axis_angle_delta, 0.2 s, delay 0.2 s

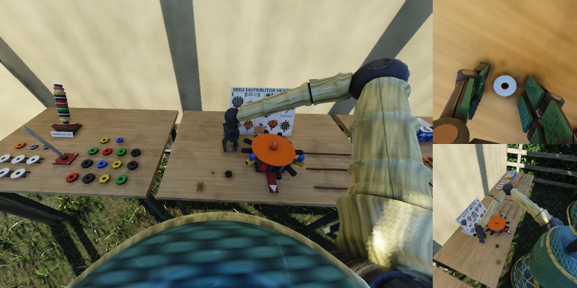R 699 -125 823, 0 0 -100, 7 -100 0, 51. Base. Head -4 48. Camera 129 -5 1494, 67 -4 -74, -6 -100 0

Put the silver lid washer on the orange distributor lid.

position: 0.0 -0.1 -0.5
base: 0.0 0.0 0.0
